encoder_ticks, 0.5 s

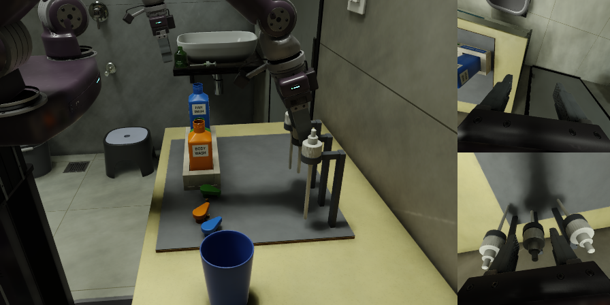R joints 1 40 17 72 0 34 0, 610 -196 1119, 28 -1 -96, 2 100 0, 56. L joints 33 2 18 131 10 21 -37, 305 333 1158, 14 2 -99, -9 100 0, 73. Torso joints 882. Base. Camera 423 -841 1420, 5 88 -47, 100 -7 -2
2057,2507,2246,2868,2045,2433,2053,56,2428,2074,2249,3543,2163,2292,1624,73,882,0,0,2048

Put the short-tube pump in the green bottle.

2056,2500,2240,2869,2044,2445,2054,24,2429,2074,2249,3544,2163,2292,1624,73,882,0,0,2048
